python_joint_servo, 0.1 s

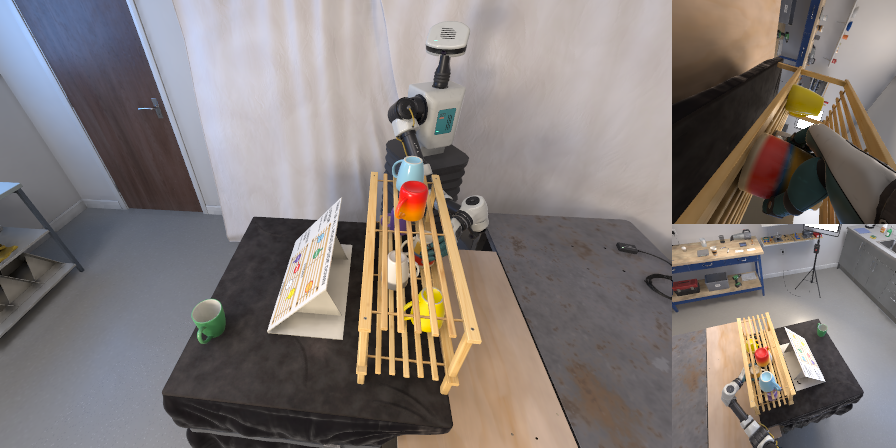R joints 36 -5 66 -71 -80 -1, 554 -364 147, -35 -84 -42, 92 -39 0, 75, tips 15 2 125, 21 96 127, 4 88 125, -13 90 121, -28 92 108. Torso joints 431. Base. Camera 1160 -864 856, -74 24 -63, 32 95 -2
arm.servo_j([0.636, -0.083, 1.147, -1.244, -1.401, -0.013])
arm.gripper.move(0.075)
arm.move_thumb(0.015, 0.002, 0.125)
arm.move_index(0.021, 0.096, 0.127)
arm.move_middle(0.004, 0.088, 0.125)
arm.move_ring(-0.013, 0.090, 0.121)
arm.move_little(-0.028, 0.092, 0.108)
torso.move(0.431)
base.move(0.000, 0.000, 0.000)

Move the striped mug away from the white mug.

arm.servo_j([0.643, -0.084, 1.159, -1.242, -1.406, -0.030])
arm.gripper.move(0.060)
arm.move_thumb(0.017, 0.038, 0.122)
arm.move_index(0.021, 0.083, 0.129)
arm.move_middle(0.004, 0.074, 0.123)
arm.move_ring(-0.013, 0.091, 0.121)
arm.move_little(-0.028, 0.092, 0.109)
